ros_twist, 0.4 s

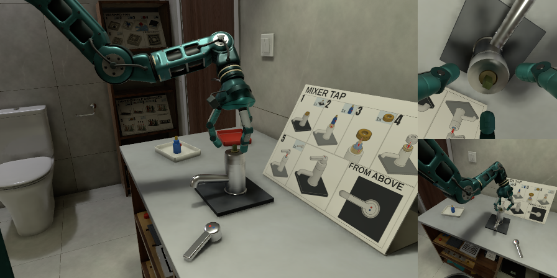R 438 -326 973, 0 0 -100, 36 93 0, 69, tips 0 -42 153, 37 21 153, -37 21 153. Camera -126 -830 1229, 65 70 -31, 72 -69 -4

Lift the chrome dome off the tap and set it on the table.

twist: {linear: {x: 0.005, y: 0.003, z: -0.086}, angular: {x: 0.00, y: 0.00, z: 0.00}}
gripper: {position: 0.065}
thumb: {thumb_x: 0.000, thumb_y: 0.000, thumb_z: 0.001}
index: {index_x: 0.001, index_y: -0.001, index_z: 0.001}
middle: {middle_x: -0.001, middle_y: 0.002, middle_z: 0.001}
